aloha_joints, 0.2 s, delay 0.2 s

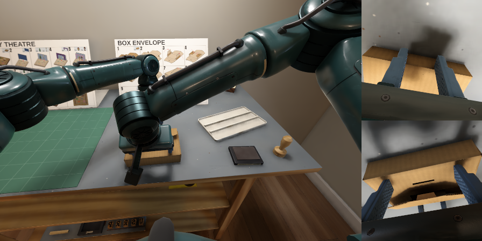R joints 117 5 -107 112 86 -73 106, 395 44 49, 42 1 -91, -2 100 0, 90. L joints 98 10 -100 60 113 -96 -130, 514 46 36, -26 -1 -97, 1 -100 0, 40. Torso joints 253. Base. Head -6 38. Camera 114 -9 373, 78 -8 -62, -10 -99 0
[1.714, 0.166, -1.743, 1.040, 1.968, -1.682, -2.267, 0.37, 2.047, 0.090, -1.876, 1.949, 1.497, -1.267, 1.848, 0.82, 0.253, 0.000, 0.000, 0.000, -0.105, 0.664]

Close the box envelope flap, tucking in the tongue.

[1.637, 0.005, -1.731, 0.655, 2.069, -1.932, -2.434, 0.37, 2.033, 0.090, -1.888, 1.949, 1.485, -1.252, 1.852, 0.82, 0.252, 0.000, 0.000, 0.000, -0.104, 0.663]
